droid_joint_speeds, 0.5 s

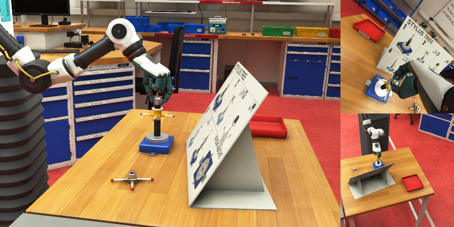R joints 36 0 87 -8 -86 12, 600 -258 154, 0 0 -100, 97 -25 0, 12, tips 16 34 124, 24 60 125, 5 62 125, -10 41 58, -21 40 53. Torso joints 408. Base. Camera 619 -1398 437, 2 96 -28, 100 -1 2

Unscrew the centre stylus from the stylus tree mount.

[0.33, 0.42, -0.47, 1.51, -0.34, -1.82, 0.99, 0.000, 0.000, 0.000, 0.000, 0.000, 0.000, 0.000, 0.000, 0.000, 0.000, 0.003, -0.005, -0.002, 0.004, -0.004, 0.000, 0.000, 0.000, 0.000]
